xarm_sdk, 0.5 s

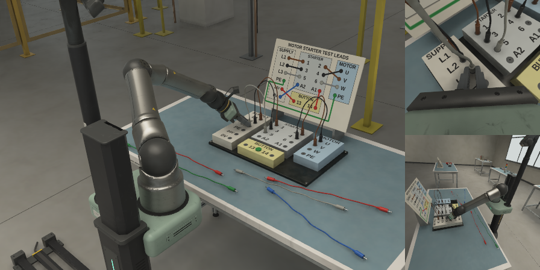R 660 173 908, 56 -43 -70, -61 -79 0, 12. Base. Camera -710 -1002 1888, 60 63 -49, 70 -71 -7
arm.set_servo_cartesian([660.5, 173.1, 908.5, 179.9, -45.3, -37.5])
arm.set_gripper_position(91)
base.move(0.0, 0.0, 0.0)

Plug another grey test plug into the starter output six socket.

arm.set_servo_cartesian([659.7, 173.6, 907.5, 179.9, -44.9, -37.4])
arm.set_gripper_position(207)
base.move(0.0, 0.1, 0.0)
